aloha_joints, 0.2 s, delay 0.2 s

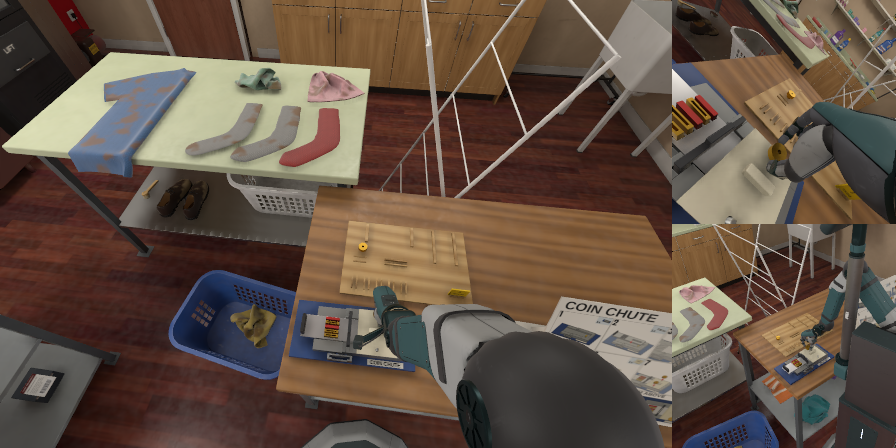R joints -86 39 126 -22 0, 79 487 68, 0 0 -100, 7 100 0, 17, tips 14 25 124, 17 69 125, 6 45 69. Torso joints 684. Base. Head 85 55. Camera -54 245 825, 5 57 -82, 100 -9 0
[-1.501, 0.680, 2.194, -0.380, 0.001, 0.18, 0.014, 0.025, 0.124, 0.017, 0.069, 0.125, 0.006, 0.045, 0.069, 0.684, 0.000, 0.000, 0.000, 1.482, 0.958]

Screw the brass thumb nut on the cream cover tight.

[-1.501, 0.680, 2.193, -0.380, 0.001, 0.01, 0.002, 0.038, 0.124, 0.029, 0.056, 0.124, 0.006, 0.045, 0.069, 0.684, 0.000, 0.000, 0.000, 1.481, 0.959]
